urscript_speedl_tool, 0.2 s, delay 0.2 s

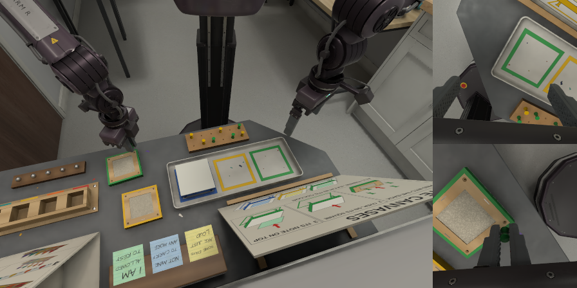R -251 563 372, 0 100 0, 25 0 97, 10. L 244 444 385, 0 100 0, -76 0 -65, 110. Base. Camera 1415, 2 83 56, 100 -2 0

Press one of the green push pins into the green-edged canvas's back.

speedl(in_tool([0.001, -0.001, 0.070, 0.00, 0.00, 0.00]), a=5) # right
rq_move(254) # right
speedl(in_tool([0.000, 0.000, 0.000, 0.00, 0.00, 0.00]), a=5) # left
rq_move(0) # left
set_base([0.000, 0.000, 0.00])
